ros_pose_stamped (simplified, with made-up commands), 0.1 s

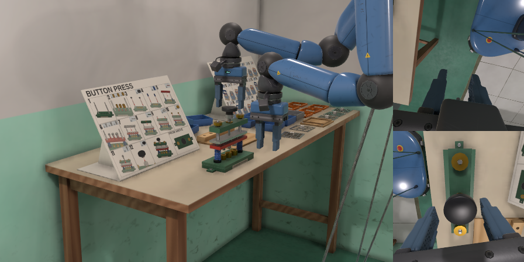R 531 1 204, 0 0 -100, 99 15 0, 66. L 325 145 132, 0 0 -100, -100 -7 0, 37. Base. Camera -222 1343 502, 53 -81 -25, -83 -55 0
right_pose: {position: {x: 0.5312, y: 0.0014, z: 0.2038}, orientation: {x: -0.654, y: -0.757, z: 0.001, w: 0.000}}
right_gripper: {position: 0.0658}
left_pose: {position: {x: 0.3246, y: 0.1452, z: 0.1319}, orientation: {x: 0.732, y: -0.681, z: 0.001, w: 0.002}}
left_gripper: {position: 0.0367}
base: {forward: 0.0000, left: 0.0000, turn_left: 0.000}

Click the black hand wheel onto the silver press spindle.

right_pose: {position: {x: 0.5217, y: -0.0039, z: 0.2185}, orientation: {x: -0.654, y: -0.757, z: -0.005, w: 0.003}}
left_pose: {position: {x: 0.3247, y: 0.1452, z: 0.1318}, orientation: {x: 0.731, y: -0.682, z: 0.001, w: 0.003}}
base: {forward: 0.0001, left: -0.0001, turn_left: 0.000}
